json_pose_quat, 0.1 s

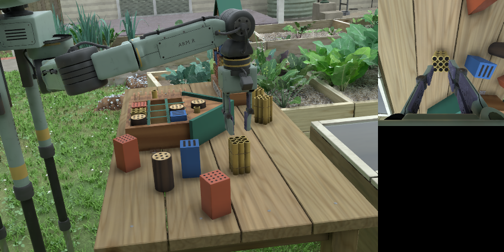R 722 -282 132, 0 0 -100, -100 -8 0, 34. Base. Camera 539 -1194 505, 6 93 -37, 99 -9 -7
{"arm": {"position": [0.722, -0.282, 0.132], "rotation": [0.002, -0.736, 0.677, 0.001], "gripper": 0.034}, "base": [0.000, 0.000, 0.000]}

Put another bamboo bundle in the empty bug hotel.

{"arm": {"gripper": 0.060}}
